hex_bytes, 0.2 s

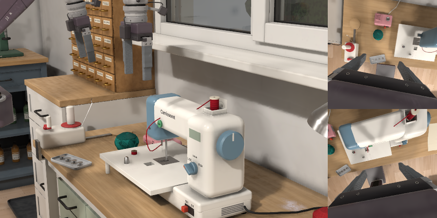R -81 276 1538, 0 100 0, 47 0 -88, 110. L -277 281 1916, 15 99 7, 39 0 -92, 110. Camera 1436, 0 24 97, 100 2 0

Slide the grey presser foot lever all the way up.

8058037FF8008008000008E49369E77D195389C000
